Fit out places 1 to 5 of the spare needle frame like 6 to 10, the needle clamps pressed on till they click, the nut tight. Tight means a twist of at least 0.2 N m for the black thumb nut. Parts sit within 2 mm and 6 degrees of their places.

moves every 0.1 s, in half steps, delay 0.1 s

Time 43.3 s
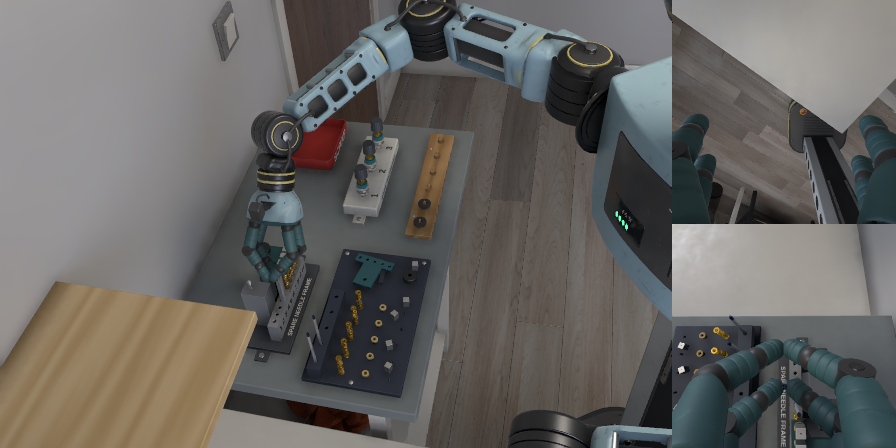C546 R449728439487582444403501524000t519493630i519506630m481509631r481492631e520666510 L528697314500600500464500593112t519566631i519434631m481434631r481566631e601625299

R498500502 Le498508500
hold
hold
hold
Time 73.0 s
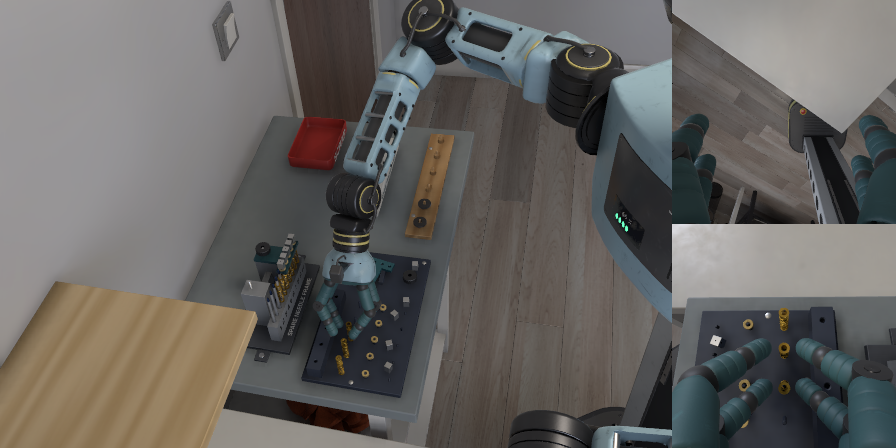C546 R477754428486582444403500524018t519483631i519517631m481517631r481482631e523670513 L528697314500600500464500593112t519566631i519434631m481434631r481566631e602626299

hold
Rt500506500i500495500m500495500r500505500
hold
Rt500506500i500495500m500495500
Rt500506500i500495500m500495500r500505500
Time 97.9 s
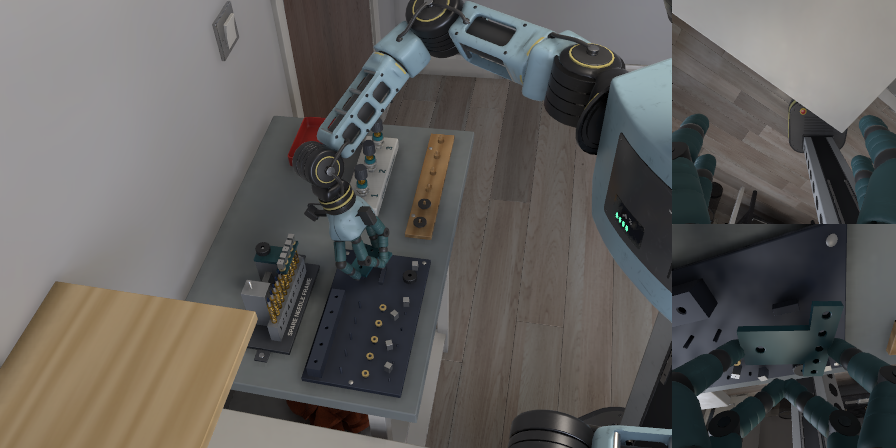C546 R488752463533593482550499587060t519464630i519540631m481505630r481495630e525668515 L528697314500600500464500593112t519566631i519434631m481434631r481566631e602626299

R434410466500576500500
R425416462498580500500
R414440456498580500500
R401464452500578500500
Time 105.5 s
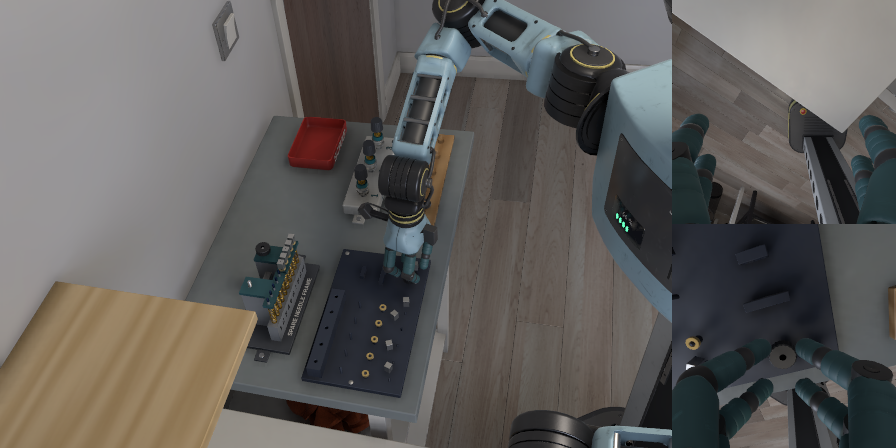C546 R505759462500600500549500587018t519482631i519517631m481517631r481483631e536670523 L528697314500600500464500593112t519566631i519434631m481434631r481566631e602626299

R500526502
R502516502
R502506502
hold
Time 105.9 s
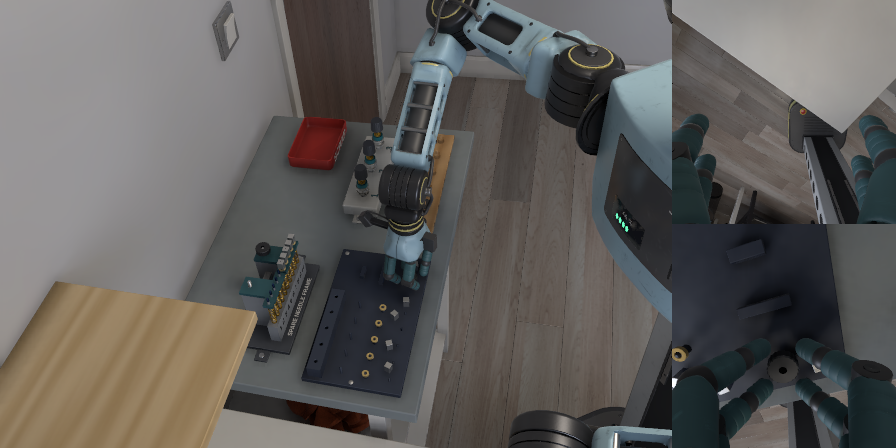C546 R505764462501600500549500587018t519482631i519517631m481517631r481483631e534670521 L528697314500600500464500593112t519566631i519434631m481434631r481566631e602626299

hold
hold
Rt500506500i500495500m500495500r500505500
hold
Rt500506500i500495500r500505500
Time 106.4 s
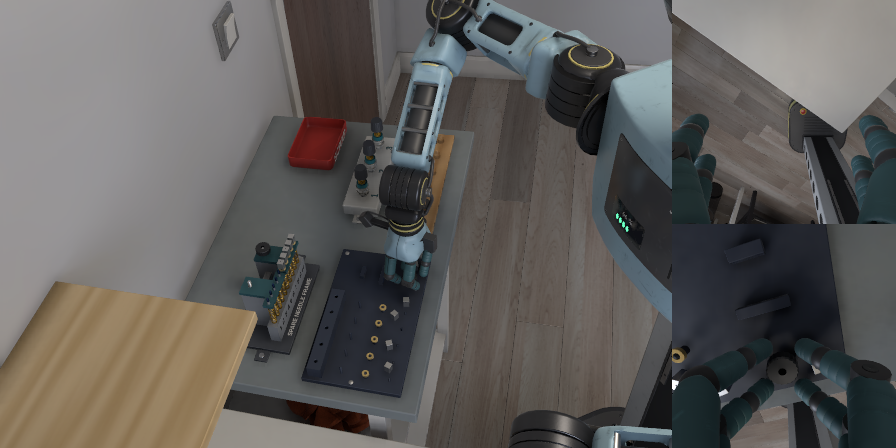C546 R505764462500600500549500587014t519485631i519515631m481515631r481485631e534670521 L528697314500600500464500593112t519566631i519434631m481434631r481566631e602626299

Rt500506500i500495500m500495500r500505500
Rt500506500i500495500m500495500r500505500
Rt500506500i500495500m500495500r500505500
R502498500i500494500m500495500r500505500
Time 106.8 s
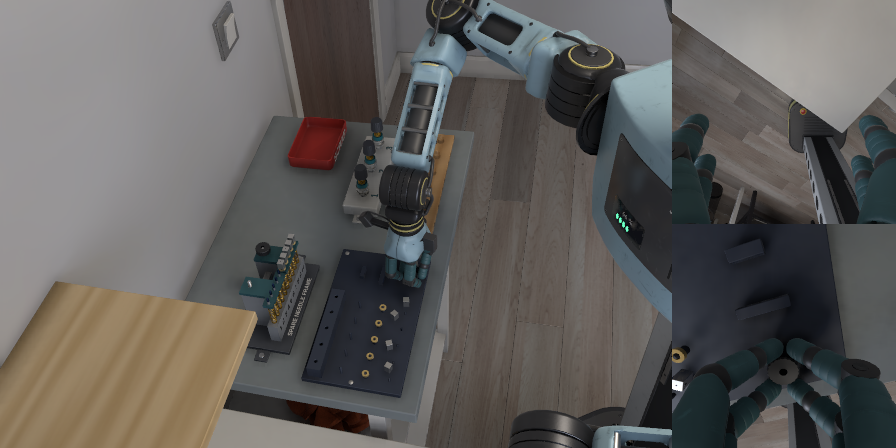C546 R505764462500600500549500587000t519493632i519509631m481510631r481491631e534670521 L528697314500600500464500593112t519566631i519434631m481434631r481566631e602626299

R502486500m500495500r500501500
R500472498500496500500t500507497i500491496m500492497r500508496
R480456494500476500500t500517491i500477486m500479487r500522487
R459446488500454500500t500524485i500466476m500469478r500533478
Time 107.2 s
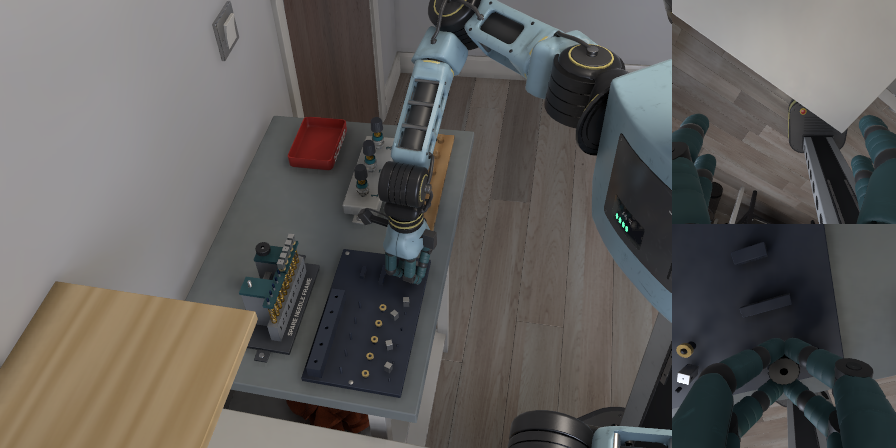C546 R504761462500600500547500588000t519495632i519507632m481506631r481493631e534670522 L528697314500600500464500593112t519566631i519434631m481434631r481566631e602626299

R437446482500430500500t500526482i500463471m500465473r500536473
R422448477500416500500m500467474
R415450472500408500500
R413450472500406502500t499523484
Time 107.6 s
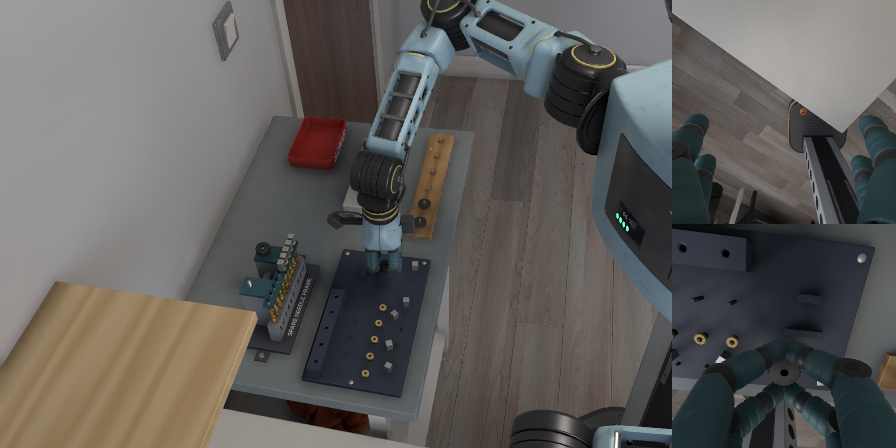C546 R493752458501600500506500600000t519498630i519505631m481503629r481497629e531668519 L528697314500600500464500593112t519566631i519434631m481434631r481566631e602626299

R415450472500404502500
R415450474498404502500t499522485
R413450474498404500500
R413452474500404500500
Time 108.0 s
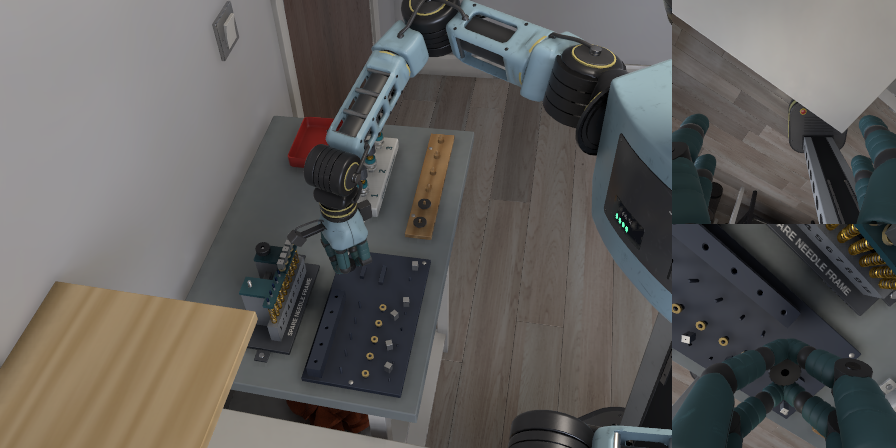C546 R477743453500600500448500586000t519499629i519506631m481503629r481496629e522665512 L528697314500600500464500593112t519566631i519434631m481434631r481566631e602626299

R413454474500404502500
R411460475500404502500
R408472479498404502500t499520487
R403486484498404502500i500462470
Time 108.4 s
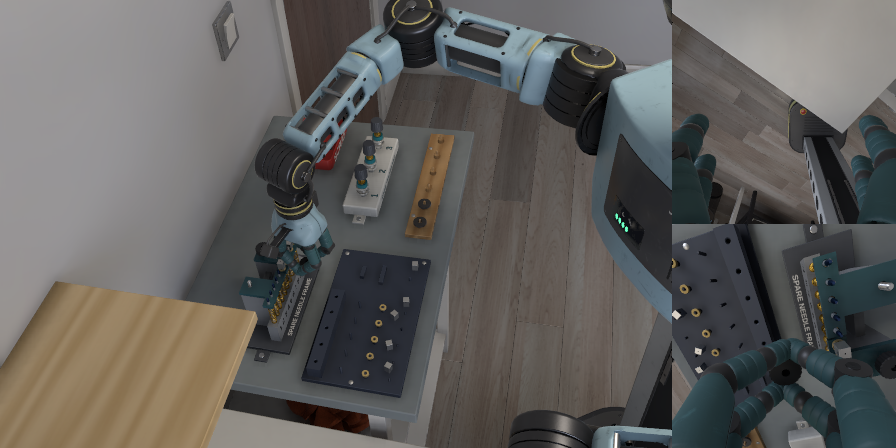C546 R460735449501600500409500542000t519500628i519507632m481503629r481496630e514663503 L528697314500600500464500593112t519566631i519434631m481434631r481566631e602626299

R402498489500404502500
R405504492500406502500
R421514493500422502500i500461469
R444522497500444502500
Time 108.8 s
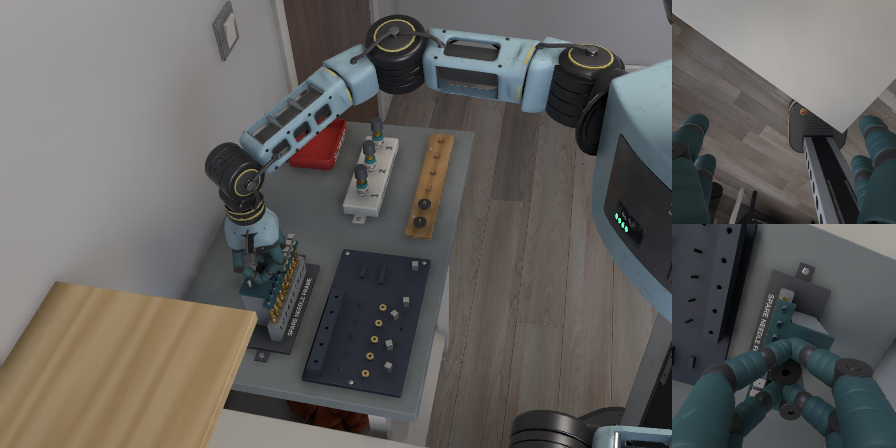C546 R442735446501600500401501484000t519500628i519508633m481503629r481496630e506664489 L528697314500600500464500593112t519566631i519434631m481434631r481566631e602626299

R471518498501470504500
hold
hold
R503500504
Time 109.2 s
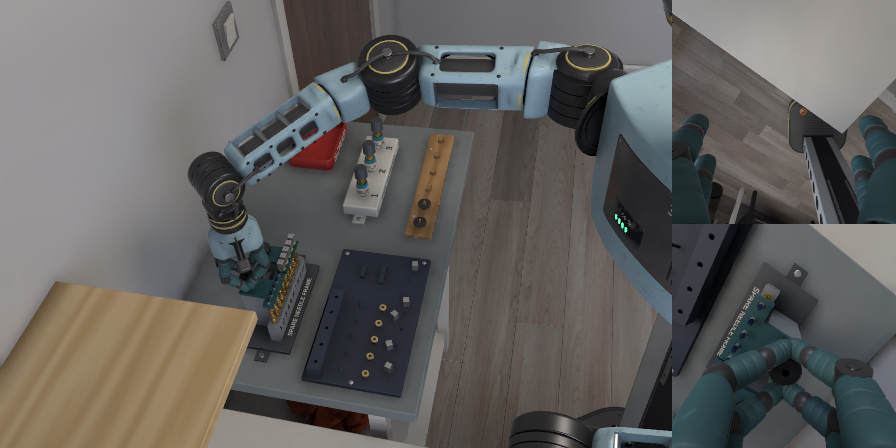C546 R436737446500600500406500466000t519500628i519508633m481503629r481496630e504667481 L528697314500600500464500593112t519566631i519434631m481434631r481566631e602626299

hold
hold
hold
hold
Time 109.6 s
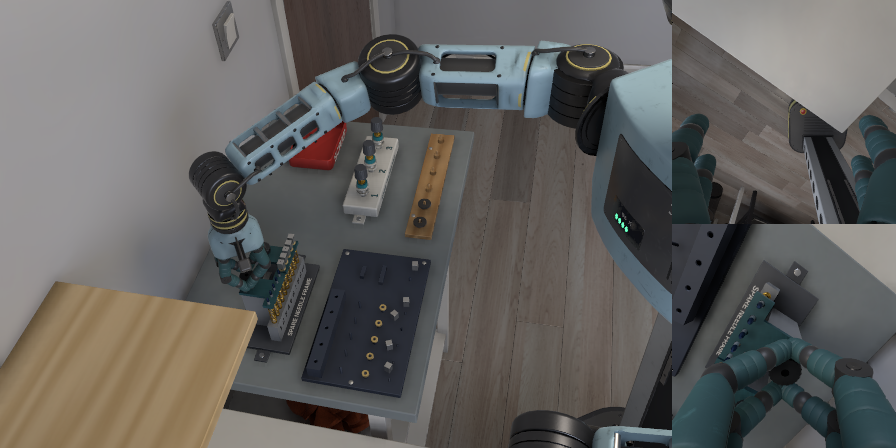C546 R436738446500600500406500466000t519500628i519508633m481502629r481495631e504667481 L528697314500600500464500593112t519566631i519434631m481434631r481566631e602626299

R502498502r500535472
hold
hold
hold
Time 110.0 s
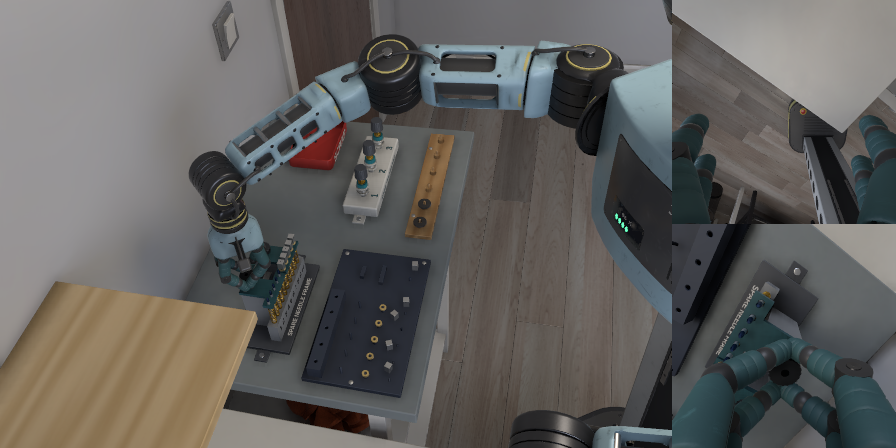C546 R436738446500600500406500466000t519500628i519508633m481502629r481494631e504667481 L528697314500600500464500593112t519566631i519434631m481434631r481566631e602626299

R504502501498498509500
R506506501493498518500r500537471e510490539
R506508501493500518500
R506510501
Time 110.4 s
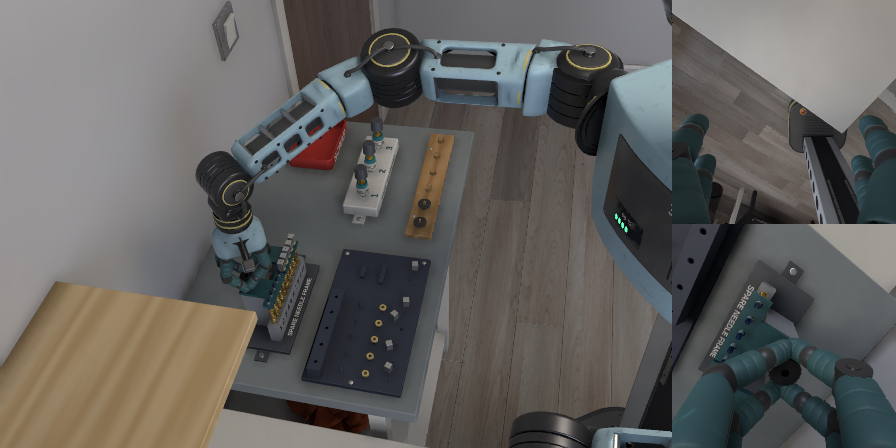C546 R436738446493600498406493466000t519500628i519508633m481502629r481494631e505667484 L528697314500600500464500593112t519566631i519434631m481434631r481566631e602626299

R504512501499500504500
R502512500
hold
hold
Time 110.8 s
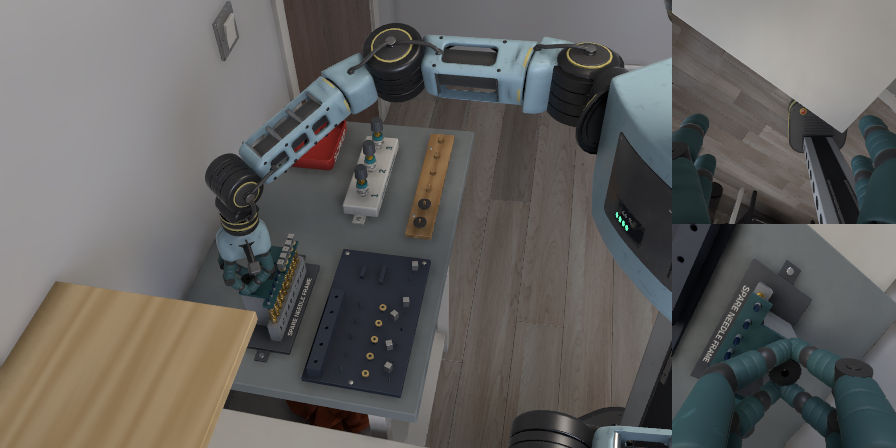C546 R436741446490599497407490466000t519500628i519508633m481502629r481494631e505667487 L528697314500600500464500593112t519566631i519434631m481434631r481566631e602626299

Rt499518489i500463472m500473480r500533475
Rt499520486i500460468m500470476r500536471
Rt499516490i500466476m500476483r500531478
Rt500513493i500470480m500479487r500528482
Rt500507496i500477486m500487492r500521487
Rt500494501i500493494m500501499r500505495
Rt499486503i500505498m500512502r500494499
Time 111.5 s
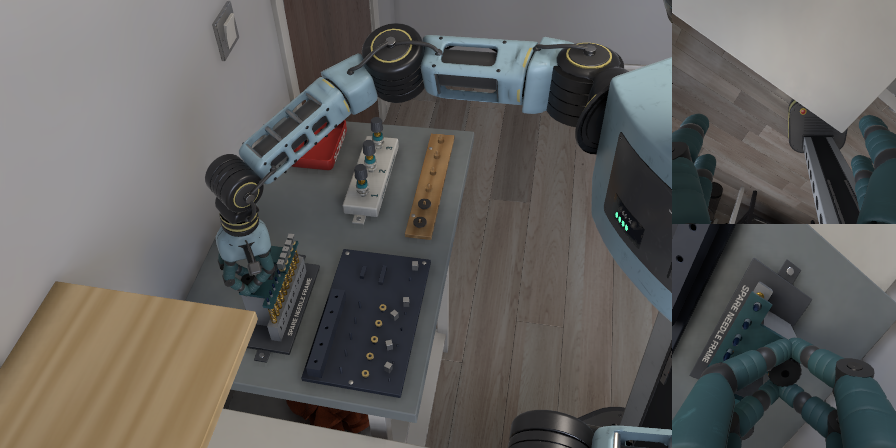C546 R436741446490599497407490466000t519500628i519509633m481502628r481492632e505667487 L528697314500600500464500593112t519566631i519434631m481434631r481566631e602626299

Rt499487503i500506499m500512503r500493500
hold
Rt500496501m500508502
Rm500503501
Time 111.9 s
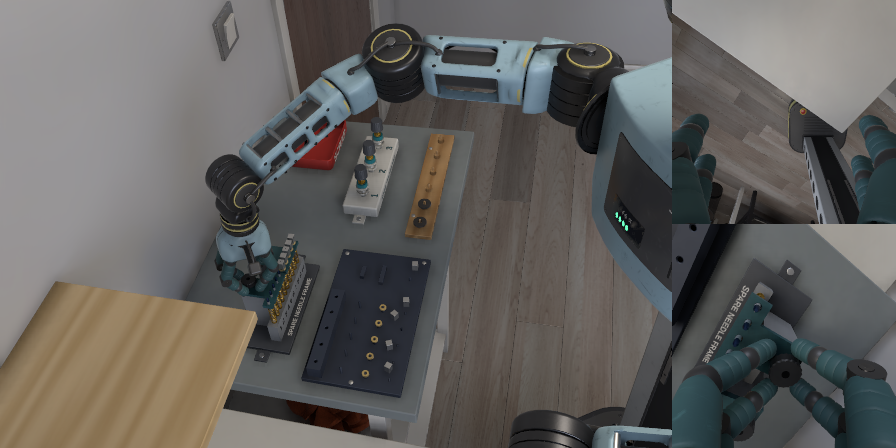C546 R437741446490599497407490466012t518486631i519514631m481513631r481486631e505667487 L528697314500600500464500593112t519566631i519434631m481434631r481566631e602626299

Rm500501500r500499500
R500498500504490491500
R498500500506484480500e488530451
R500500500506484480500
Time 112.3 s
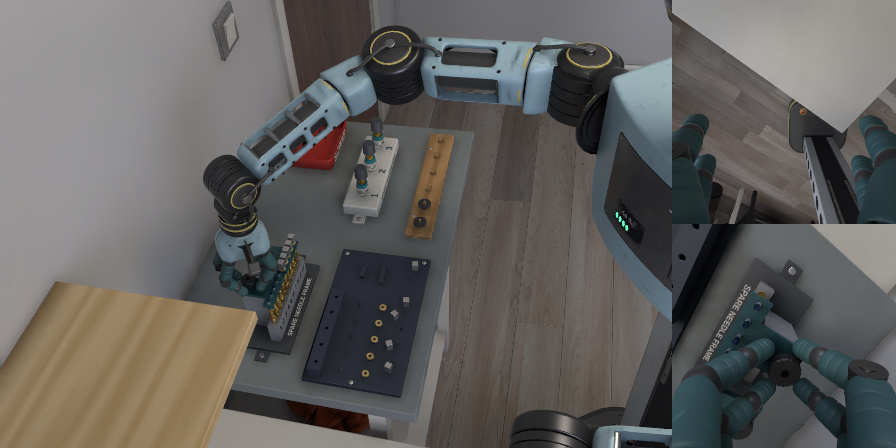C546 R436741446493600498408493463013t519485631i519515631m481515631r481485631e505667486 L528697314500600500464500593112t519566631i519434631m481434631r481566631e602626299

hold
R504498501502498498500
hold
hold
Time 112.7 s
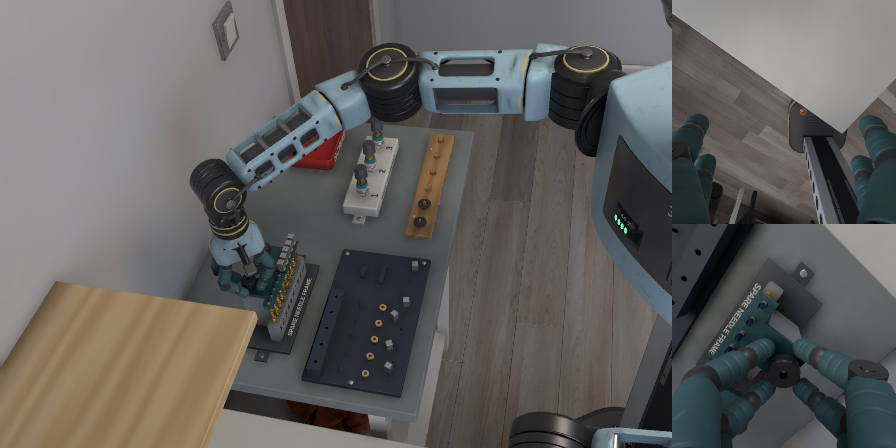C546 R436741446500600500409500458013t519485631i519515631m481515631r481485631e504671480 L528697314500600500464500593112t519566631i519434631m481434631r481566631e602626299

R502500502500502500500t500506500i500495500m500495500r500506500
R502500500500506500500
R502500500500508500500t500506500i500494500m500495500r500506500
R502498500500510500500t500506500i500494500m500495500r500506500
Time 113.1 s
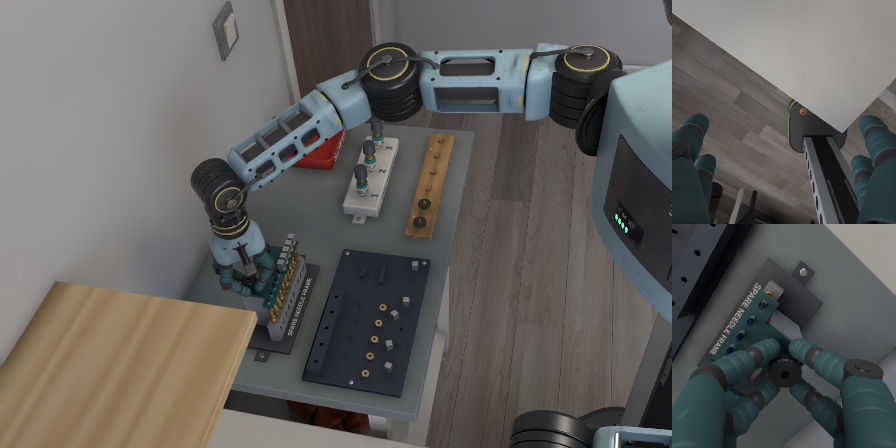C546 R436741446500600500408500460005t519490631i519511631m481511631r481489631e504671480 L528697314500600500464500593112t519566631i519434631m481434631r481566631e602626299

R504498501500514500500t500505500i500494500m500495500r500506500
R504498501500528500500t500501500m500495500
R502498502500562502500t500507497i500491496m500491497r500509496
R502498500500598502500t500515493i500480489m500480490r500520489
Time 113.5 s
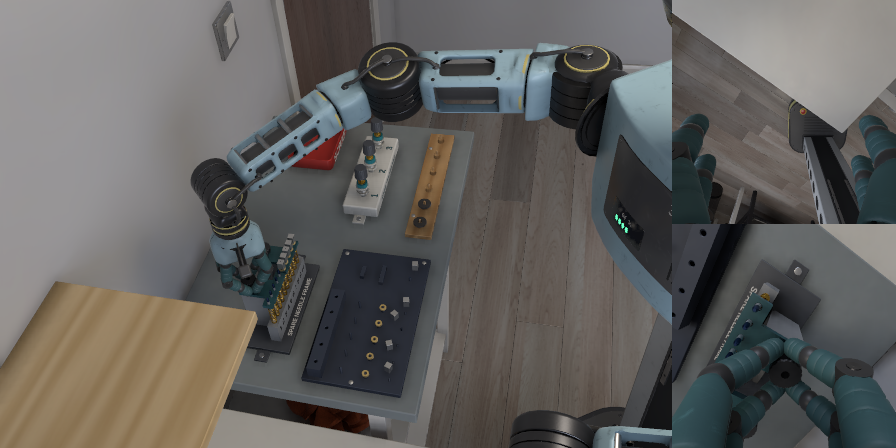C546 R436741446500600500404500472000t519493632i519507632m481508632r481494632e504671480 L528697314500600500464500593112t519566631i519434631m481434631r481566631e602626299

R502498500500622500500t500521488i500471481m500472482r500528481
R502498502500630500500t500523486i500468478m500469478r500531478
R502498502500632500500i500470479
R502498502500632502500t500523485i500467475m500468475r500532475
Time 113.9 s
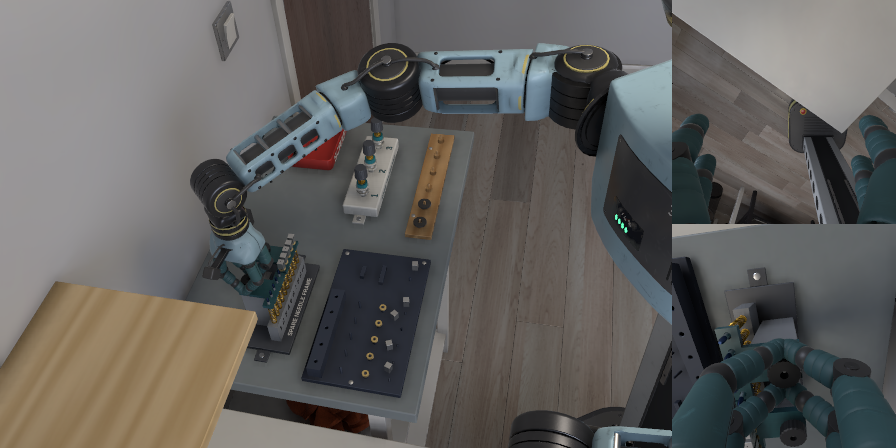C546 R436741446500600500410500544000t519497631i519504631m481504630r481498630e503671480 L528697314500600500464500593112t519566631i519434631m481434631r481566631e602626299

R504498501500632502500
R502496502500632500500i500466474
R502496502500634500500t499523485m500467475r500532475
R504498501500634500500t499524484i500465472m500466473r500534473
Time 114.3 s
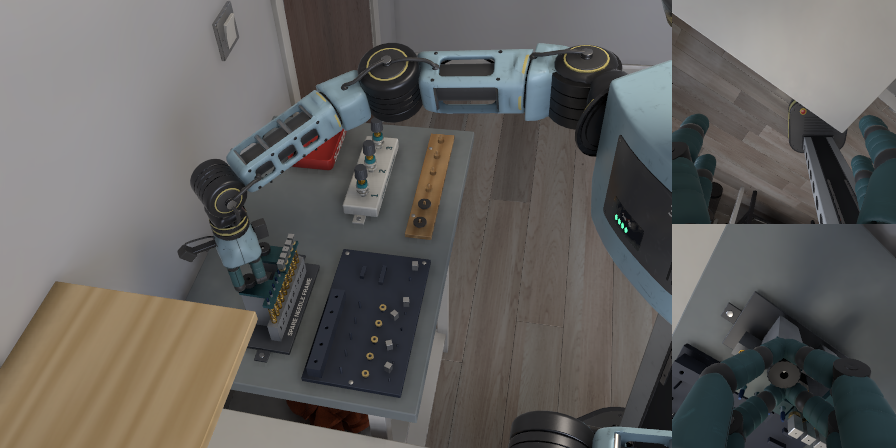C546 R436741446500600500472500596000t519497630i519504631m481505630r481498630e504671480 L528697314500600500464500593112t519566631i519434631m481434631r481566631e602626299

R504498501500632502500r500533473
R504498501500632500500
R502496502500632500500i500464471r500534472
R504496501500632500500
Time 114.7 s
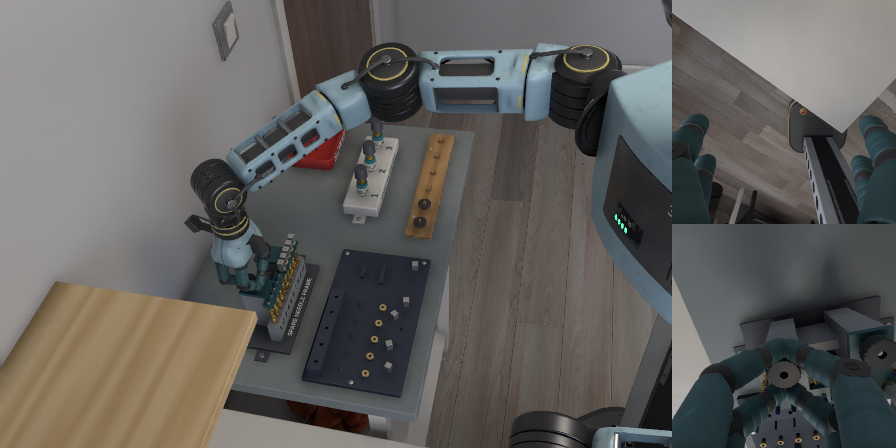C546 R436741446500600500552500586000t519496630i519505631m481505630r481498630e504671480 L528697314500600500464500593112t519566631i519434631m481434631r481566631e602626299

R504498501500632500500t499525483
R504498501500632500500
R504498501500634500500e496492491
R504496501500634500500
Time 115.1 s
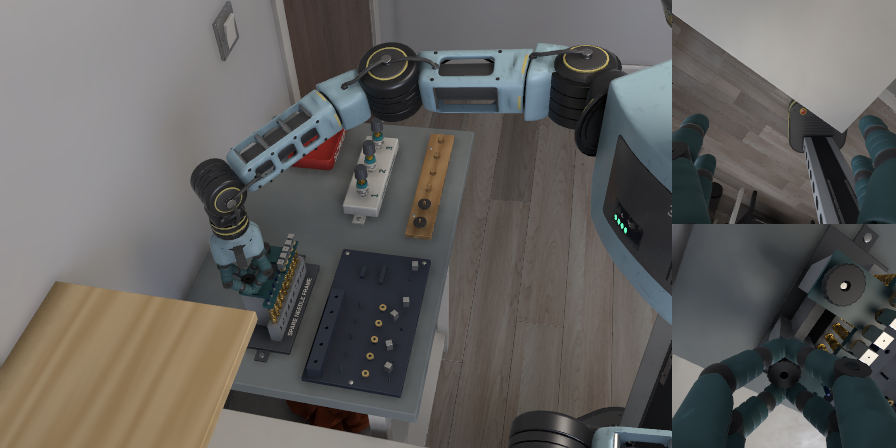C546 R436741446500600500598500520000t519496630i519505631m481504630r481498630e504671480 L528697314500600500464500593112t519566631i519434631m481434631r481566631e602626299

R504496501500632500500
R502496502500632500500
R504496501500632500500
R504496501500632500500
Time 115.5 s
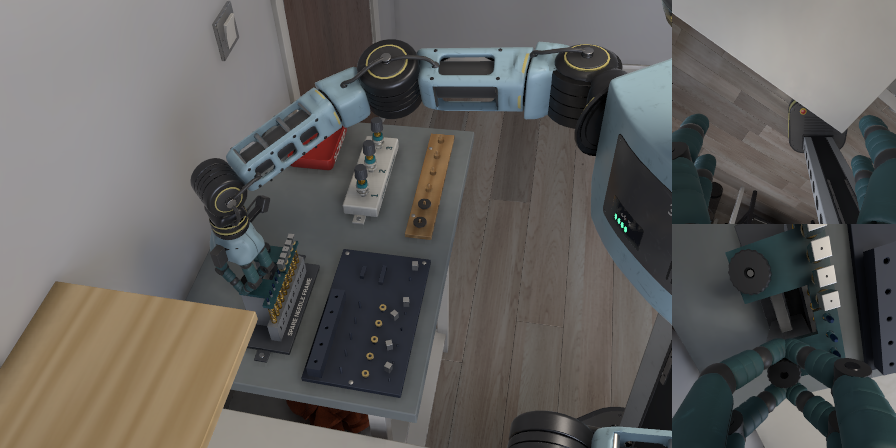C546 R436741446500600500581500441000t519496630i519505631m481505630r481498630e504669480 L528697314500600500464500593112t519566631i519434631m481434631r481566631e602626299

R504498501500632500500r500533473
R504498501500632500500
R504496499500632500500
R504496499500634500500
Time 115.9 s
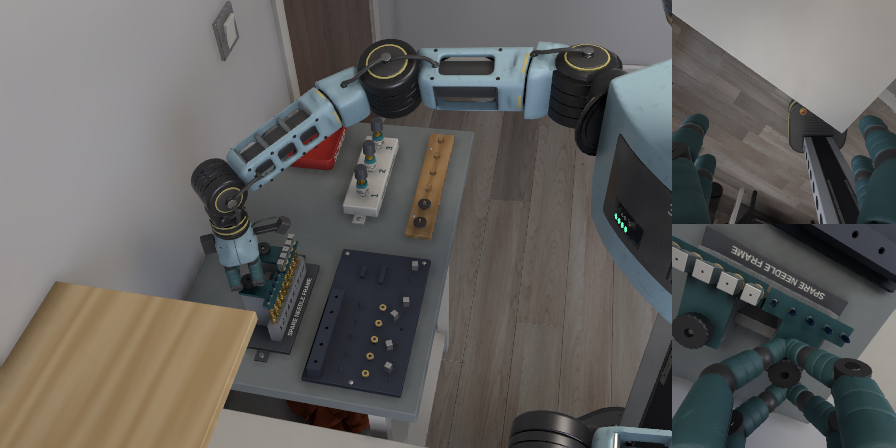C546 R436741446500600500512500401000t519496630i519505631m481505631r481498630e503669480 L528697314500600500464500593112t519566631i519434631m481434631r481566631e602626299

R504496499500634500500m500465472
R504496499500626500500
R504496499500586500500
R504496499500542500500
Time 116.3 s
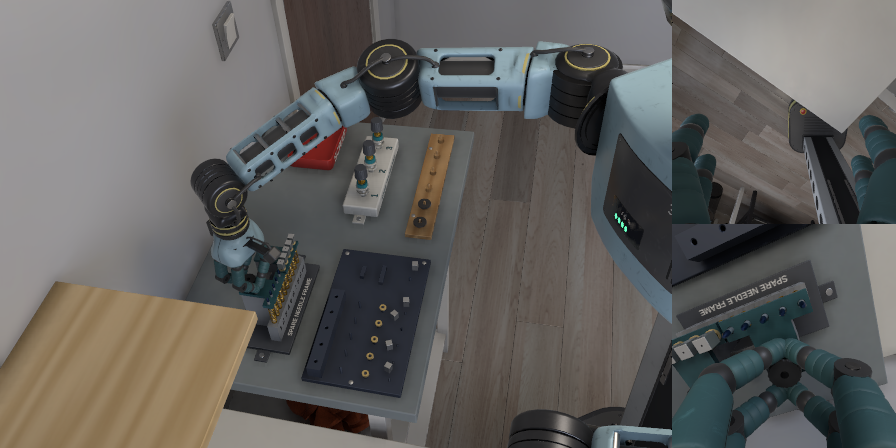C546 R436741446500600500437500422000t519496630i519505631m481506631r481499629e503669480 L528697314500600500464500593112t519566631i519434631m481434631r481566631e602626299

Rt499523485i500466474m500467475r500530477
Rt499518489i500472481m500473482r500523484
hold
Rt500518490i500472482m500473483
R502496500500496502500t500512493i500480487m500481488r500515490
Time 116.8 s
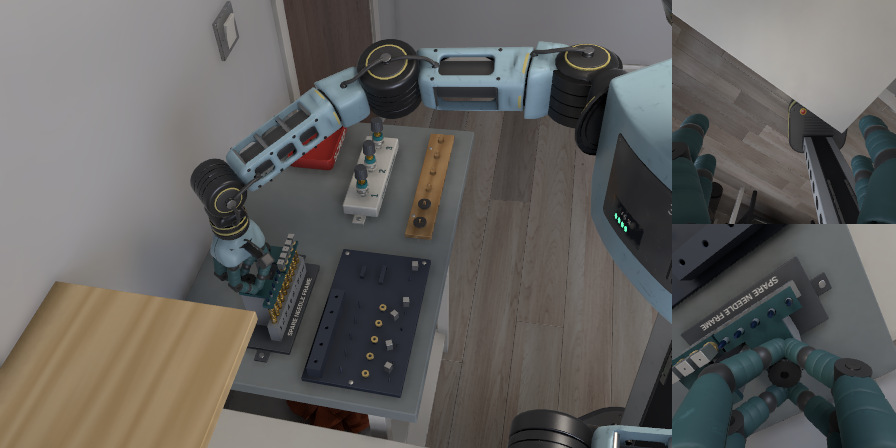C546 R436741446500600500429500430000t519496630i519505631m481506631r481499629e503669480 L528697314500600500464500593112t519566631i519434631m481434631r481566631e602626299

R502496500500486502500t500499498i500496496m500496496r500499498
R504496499500448500500t499491501i500508500m500507500r500487502
R504498501500406500500t499490501i500509500m500510501r500487502
R504498501500380500500i500509501m500512502r500487502
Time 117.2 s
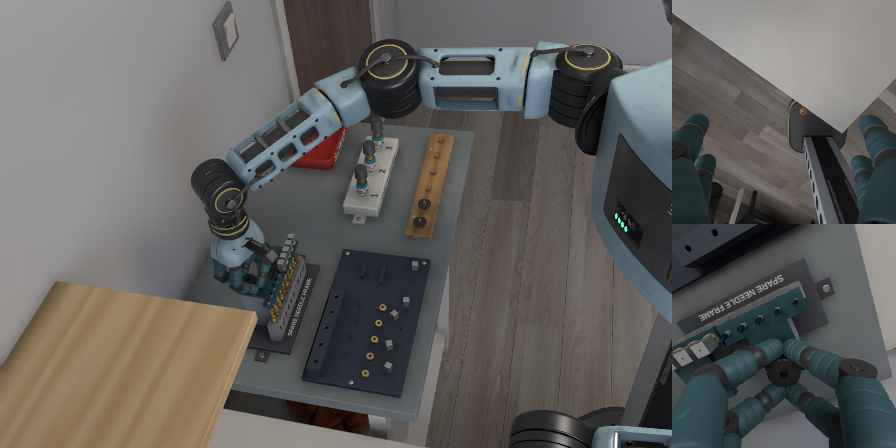C546 R436741446500600500444500417002t519490631i519509630m481507630r481493630e503669480 L528697314500600500464500593112t519566631i519434631m481434631r481566631e602626299

R504498501500370500500e499502496
R502498500500368500500t500499500i500502500m500502500r500497500
R502498500500366500500r500500501
R502498500500366500500r500501500
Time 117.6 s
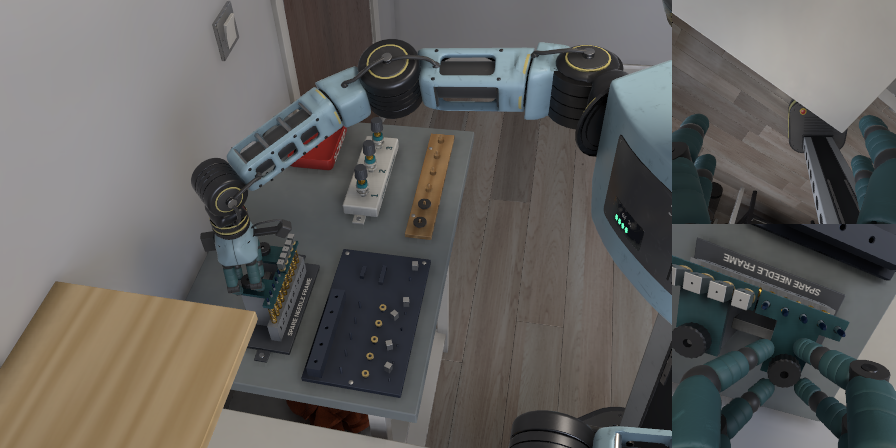C546 R436741446500600500521500402014t518485631i519515631m481516631r481484631e503669480 L528697314500600500464500593112t519566631i519434631m481434631r481566631e602626299

R502500502500368500500m500499500
R502500502500368500500
R504498501500368500500
R504498501500366500500
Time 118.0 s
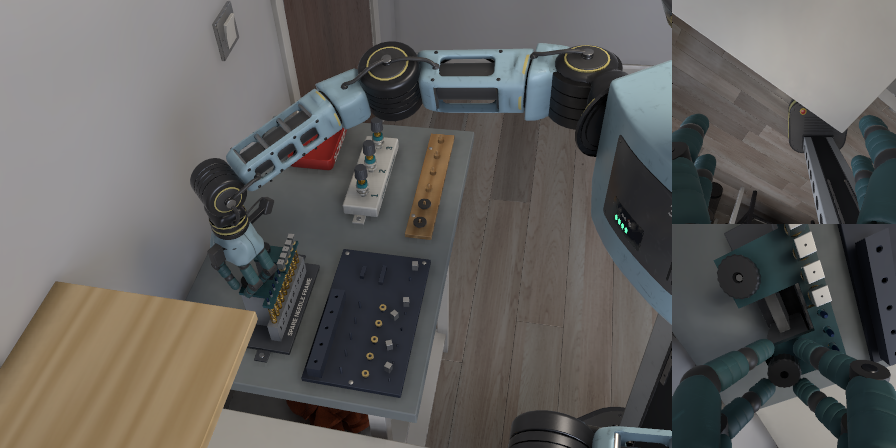C546 R436741446500600500586500450014t518485631i519515631m481515631r481485631e503670480 L528697314500600500464500593112t519566631i519434631m481434631r481566631e602626299

R504498501500366500500e499498494
R502498500500368500500
R502498500500368500500
R504498499500368500500
